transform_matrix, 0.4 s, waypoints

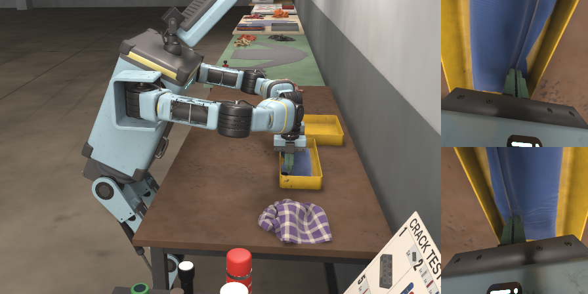R 540 -123 21, 0 -1 -100, 100 1 0, 2. L 541 34 21, 1 0 -100, -100 -1 -1, 2. Base. Camera 493 -1640 701, -12 92 -37, 99 12 -1
right matrix: -0.007 1.000 0.003 0.540 1.000 0.007 -0.006 -0.123 -0.006 0.003 -1.000 0.021; gripper: 0.002
left matrix: 0.008 -1.000 0.006 0.541 -1.000 -0.008 0.003 0.034 -0.003 -0.006 -1.000 0.021; gripper: 0.002
base: 0.000 0.000 0.000

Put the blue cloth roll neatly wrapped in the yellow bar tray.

right matrix: -0.008 1.000 -0.004 0.537 1.000 0.008 -0.007 -0.123 -0.007 -0.004 -1.000 0.020; gripper: 0.016
left matrix: 0.008 -1.000 0.008 0.538 -1.000 -0.008 0.002 0.034 -0.002 -0.008 -1.000 0.020; gripper: 0.015
